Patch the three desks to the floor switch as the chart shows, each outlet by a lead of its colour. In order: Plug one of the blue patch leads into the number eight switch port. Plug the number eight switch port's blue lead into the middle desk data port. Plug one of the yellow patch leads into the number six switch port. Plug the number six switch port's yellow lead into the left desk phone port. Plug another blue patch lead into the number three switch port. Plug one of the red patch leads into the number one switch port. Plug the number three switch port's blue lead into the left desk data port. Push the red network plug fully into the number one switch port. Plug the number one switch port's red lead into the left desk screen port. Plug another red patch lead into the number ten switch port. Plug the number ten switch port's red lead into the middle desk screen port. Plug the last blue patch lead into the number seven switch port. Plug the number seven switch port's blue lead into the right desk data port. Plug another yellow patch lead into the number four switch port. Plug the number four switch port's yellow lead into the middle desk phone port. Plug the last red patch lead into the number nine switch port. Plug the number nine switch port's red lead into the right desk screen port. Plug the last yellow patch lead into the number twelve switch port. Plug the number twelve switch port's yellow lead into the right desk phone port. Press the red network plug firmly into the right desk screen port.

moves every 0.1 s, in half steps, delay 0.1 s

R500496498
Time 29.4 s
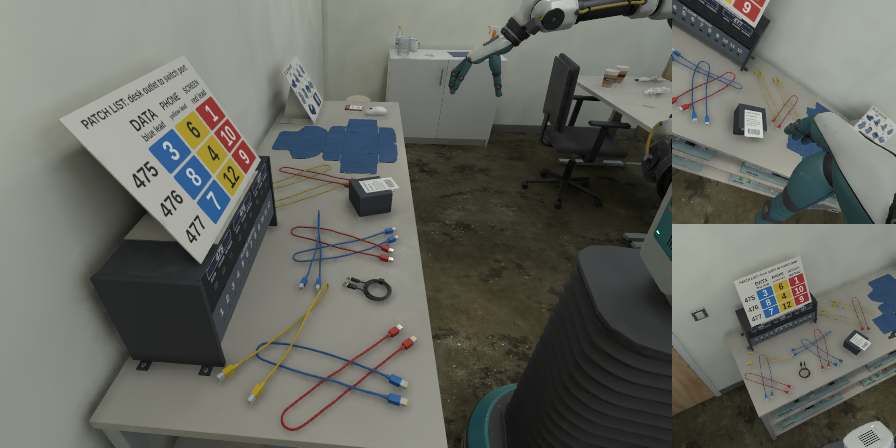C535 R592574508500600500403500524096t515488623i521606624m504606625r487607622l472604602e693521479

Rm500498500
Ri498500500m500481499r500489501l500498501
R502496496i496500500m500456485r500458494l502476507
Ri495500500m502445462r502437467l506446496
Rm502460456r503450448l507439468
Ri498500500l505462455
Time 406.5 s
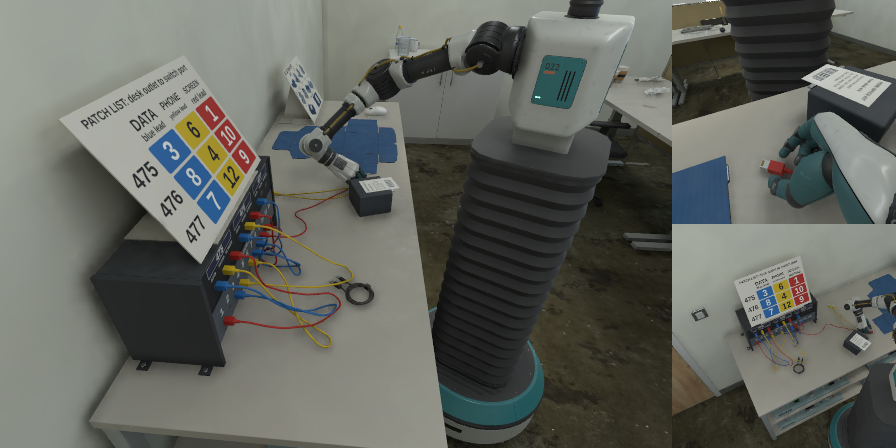C535 R519666554545576546572499431012t515527624i516566625m506543574r490540566l479539560e537579558

R503508496t500503501
R502502498t500502501i500498501
Rt499503500i500497500
Rt499504500i500496500
Rt498505500i500495500
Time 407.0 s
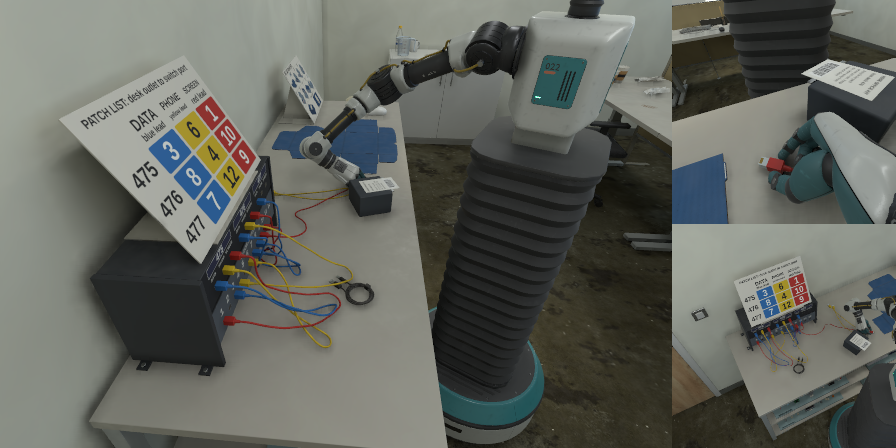C535 R519667554545576547573499431006t517532624i516563625m506543574r490540566l479540560e538583557

hold
Rt498501500
R505498497t499508497i501492497m500500499r500500499l500500499
R505494497t500517494i503484494m500500497r500500497l500500497
R502482498t501525490i504478490
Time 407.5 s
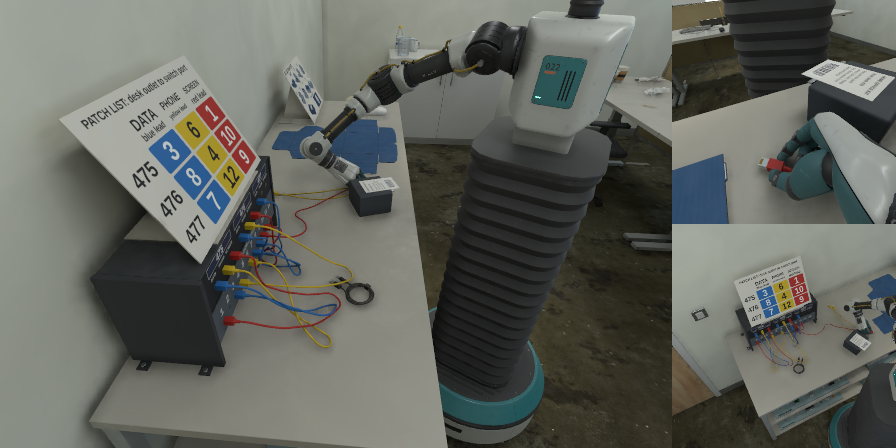C535 R519667554545576547572499431002t517534625i516559625m506544574r490540565l479540559e538583557

R502466500500498502500t501521492i503482492m500500497r500500497l501500497
R495448495500504502500t500513496i501488496m500500497r500500497l501501498
R483430482500516500500t501510497i501491497m500500497l501501498
R468426463500526500500t501512496i502489496m500500497r500500497l500500498
R459430447500532500500t501511496i502489496m500500497l500500498
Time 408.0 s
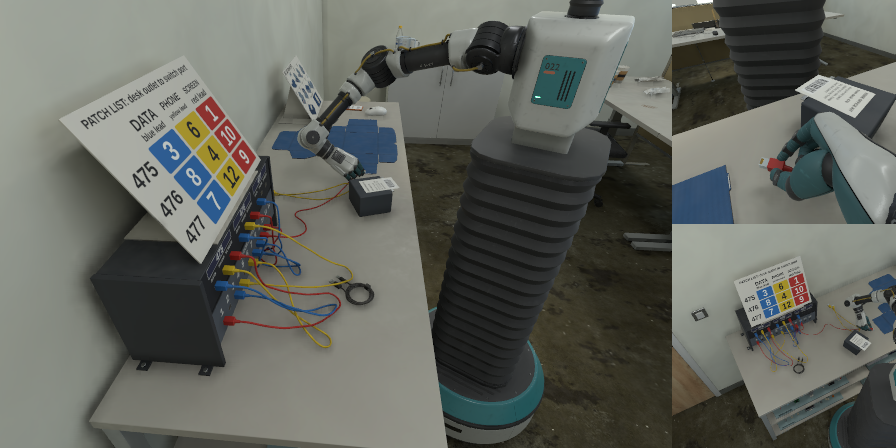C535 R517657552547577543568500427001t516535624i516559625m506544569r491540561l479540555e533570558

R460442433500536500500t501510497i502490497m500500497r500500497l500500498
R466450424500538500500t501511496i502489496m500500497l500501498
R472460425500536500500t501510497i501490497m500500497r499501498l500501498
R478468437500530500500t501511496i501489496
R485476452500522500500t502514495i502487495m500501498r499501499l500501499
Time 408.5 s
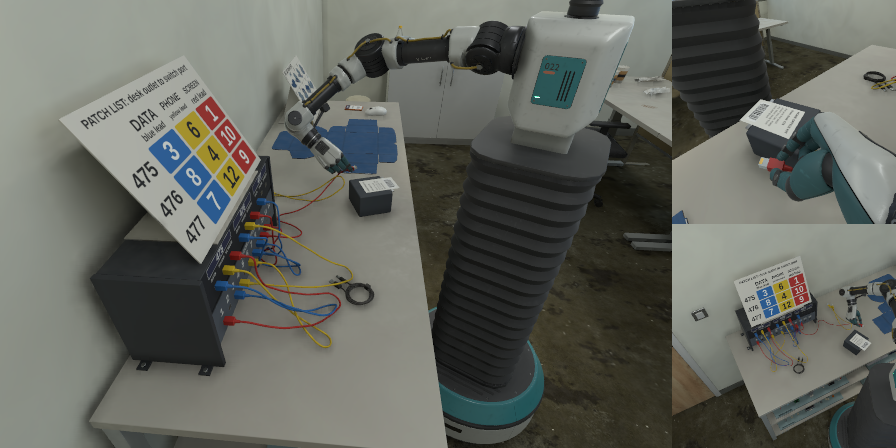C535 R507645534558577527543500410001t516535624i516559625m507544564r490540557l479541552e527561554

R490482467500514500500t501510497i501490497r500502499
R496488481500508500500
R502492492500504500500
Rr500501499
hold
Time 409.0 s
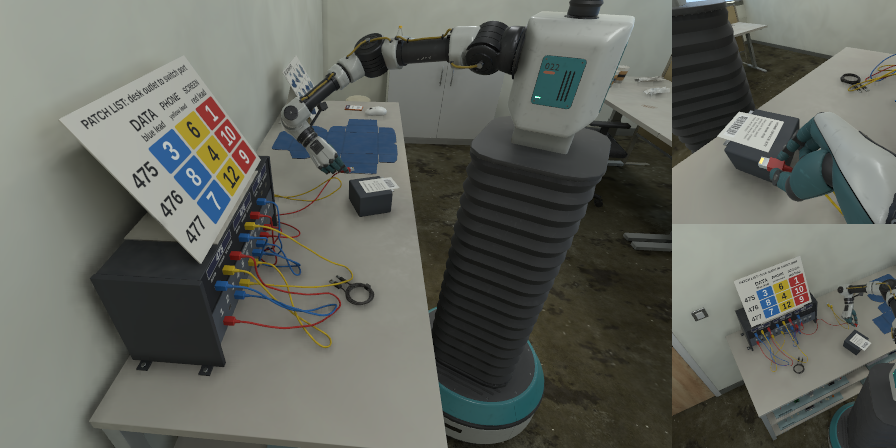C535 R505642528561576522534500406002t516535624i516560625m507545563r490542556l478542551e527561553

hold
hold
hold
R506496499
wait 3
B501501496
B505504483
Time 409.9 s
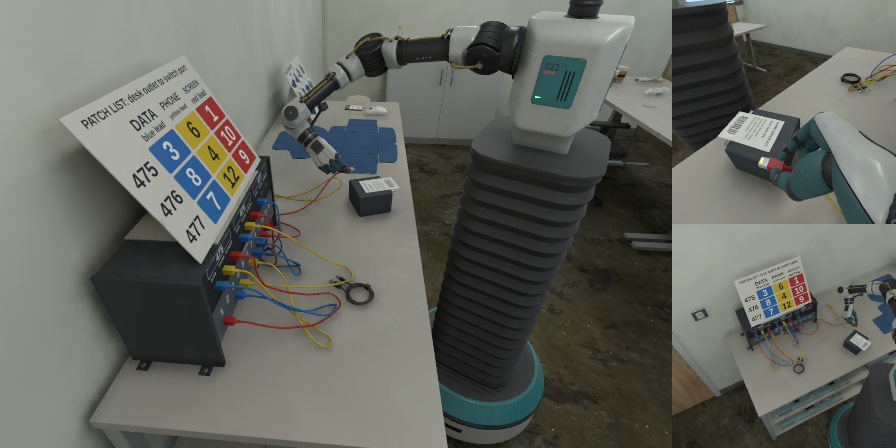C535 R505643528561576522534500406002t516535624i516560625m507545563r490543556l478542551e527560553

R507494497 B510509466
B515513451
B518516440
B520517435
B519516438
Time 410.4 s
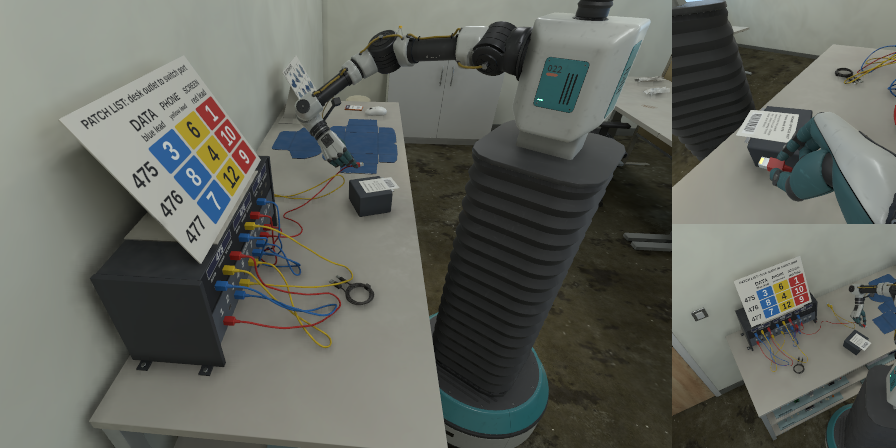C535 R515643539563576512518500402002t516535624i516560625m507545563r490543556l478542551e538559560

B517514444
B513511456
B508507472
hold
hold
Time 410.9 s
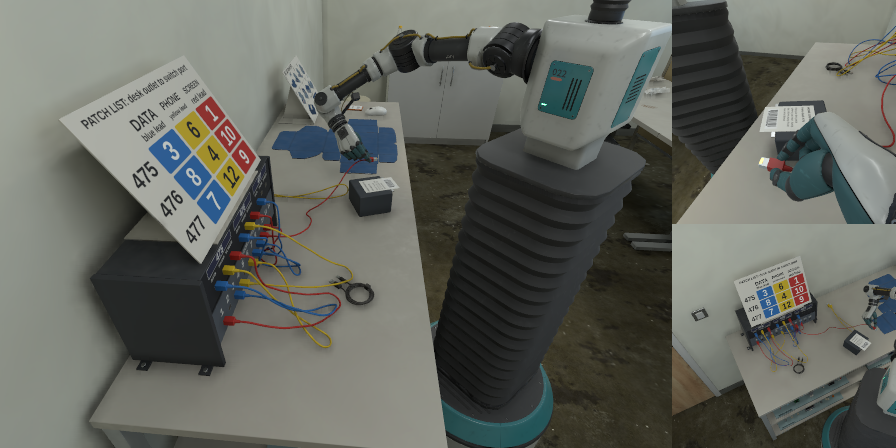C535 R525643549564576501502500400002t516535624i516560625m507545563r490543556l478542551e554560566

hold
hold
hold
R493490479500508500500
R479488464500518500500
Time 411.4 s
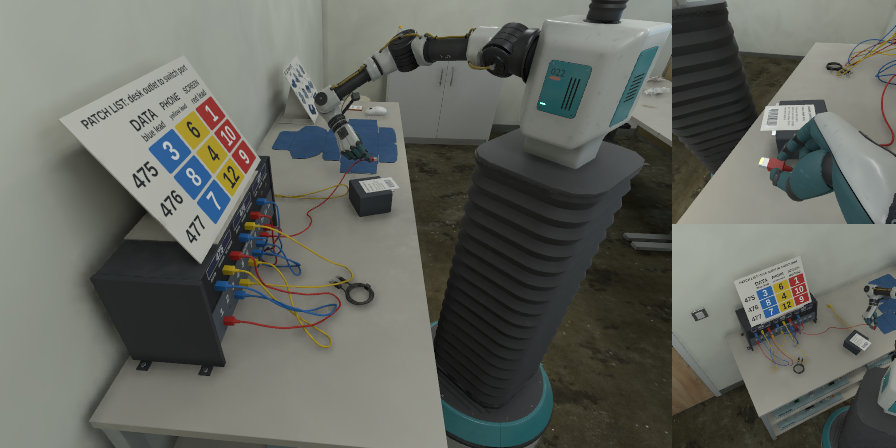C535 R525643549565576501502500400002t516535624i516560625m507545563r490543556l478542551e554560566

R463486450502528500500
R454484440502536500500
R449484432500540500500t502509497
R447484432500540502500t502512496i502488495
R445484435500540502500t502514495i502485494
